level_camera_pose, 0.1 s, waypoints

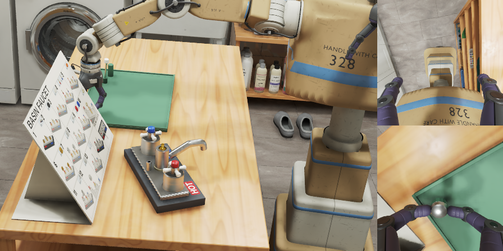R -232 925 1707, 0 100 -1, 57 1 82, 23, tips 0 -22 129, 0 18 130. L 527 584 1471, 0 100 0, -99 0 14, 126, tips 0 75 146, 0 -74 147. Base. Camera 1810, 4 48 87, 100 -8 0
R442731677500600499557501582023t500500500i500500500 L632646618500600500401500514126t500500500i500500500 B500500500

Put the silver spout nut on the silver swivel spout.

R445729677500600500559500580009t500509496i500487494 B501500500
